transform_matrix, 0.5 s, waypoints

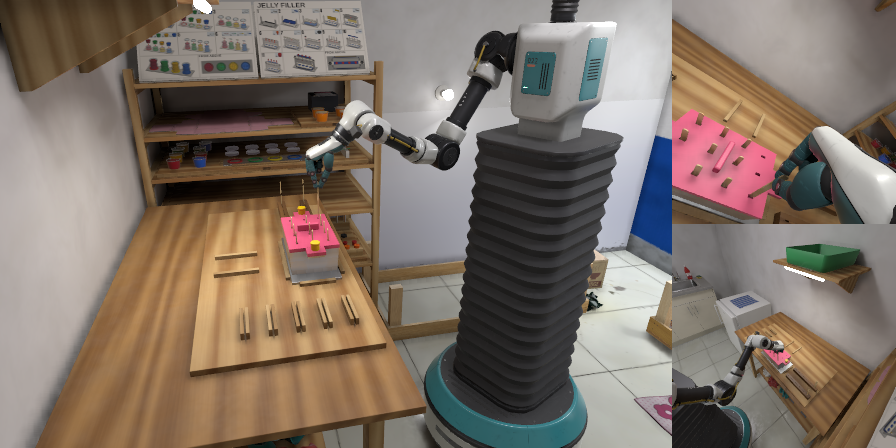R 564 -336 211, 10 -2 -100, 85 -52 9, 0, tips 15 40 124, 17 52 126, 6 45 63, -10 43 56, -21 41 52. Base. Camera 1268 723 630, -54 -74 -39, -81 59 -2
matrix: 0.515 0.852 0.097 0.564 0.856 -0.516 -0.020 -0.336 0.033 0.093 -0.995 0.211; gripper: 0.000; thumb: 0.015 0.040 0.124; index: 0.017 0.052 0.126; middle: 0.006 0.045 0.063; ring: -0.010 0.043 0.056; little: -0.021 0.041 0.052
base: 0.000 0.000 0.000

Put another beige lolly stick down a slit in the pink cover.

matrix: 0.516 0.851 0.097 0.565 0.856 -0.516 -0.021 -0.338 0.032 0.094 -0.995 0.162; gripper: 0.001; thumb: 0.016 0.049 0.121; index: 0.018 0.043 0.123; ring: -0.011 0.042 0.056; little: -0.021 0.042 0.052
